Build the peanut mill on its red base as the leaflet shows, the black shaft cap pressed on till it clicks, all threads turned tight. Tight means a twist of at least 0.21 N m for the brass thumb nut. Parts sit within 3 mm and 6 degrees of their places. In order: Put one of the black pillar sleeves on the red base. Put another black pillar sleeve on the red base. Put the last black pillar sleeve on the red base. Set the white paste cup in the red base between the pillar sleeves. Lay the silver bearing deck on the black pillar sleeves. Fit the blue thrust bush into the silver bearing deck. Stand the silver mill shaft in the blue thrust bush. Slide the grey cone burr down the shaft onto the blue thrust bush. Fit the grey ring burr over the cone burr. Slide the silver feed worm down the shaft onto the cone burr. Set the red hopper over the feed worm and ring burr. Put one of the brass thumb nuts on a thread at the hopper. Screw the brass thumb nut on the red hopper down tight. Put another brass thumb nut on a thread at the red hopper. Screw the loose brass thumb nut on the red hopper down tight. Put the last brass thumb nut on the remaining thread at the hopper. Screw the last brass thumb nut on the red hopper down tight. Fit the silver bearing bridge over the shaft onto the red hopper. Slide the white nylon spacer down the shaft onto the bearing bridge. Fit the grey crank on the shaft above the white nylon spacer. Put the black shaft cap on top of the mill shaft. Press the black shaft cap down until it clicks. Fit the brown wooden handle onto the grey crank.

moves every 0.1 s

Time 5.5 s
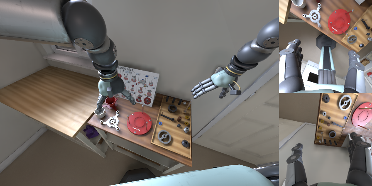C545 R592589335491599509401491507126t500425645i523574647m500574647r477574647e625502260 L473584316500600499599500514126t500576645i523426647m500426647r477426647e407495282

R515502490502504504500e514514482
R514504490502504505500e514516482
R512506490502504506500e515518483
R508508490502503506500
R505510490502502507500
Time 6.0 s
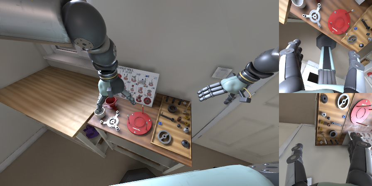C545 R598593331481597514403479513126t500425645i523574647m500574647r477574647e633511250 L473584316500600499599500514126t500576645i523426647m500426647r477426647e407495282

R501512490501501507500e513525488
R497512492501500507500e512526492
R494513493501499507500e511527494
R490514494501498508500e511529496
R486514496501497508500e510531501
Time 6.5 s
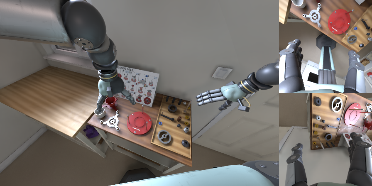C545 R595601328466593515407464511126t500425645i523574647m500574647r477574647e639526244 L473584316500600499599500514126t500576645i523426647m500426647r477426647e407495282

R482514497501496508500e509531503
R477513498501495508500e507531507
R474512499501494508500e505531511
R471511500501492507500e504529515
R470509500501491506500e502527518
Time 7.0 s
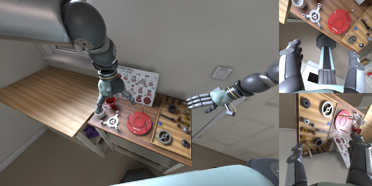C545 R582608328451587511413451499126t500425645i523574647m500574647r477574647e643542248 L473584316500600499599500514126t500576645i523426647m500426647r477426647e407495282

R469507500501490506500e500523520
R468505501501489505500e499518523
R467504500501489503500e497516526
R468503500502489502500
R469501500502488502500e495511525
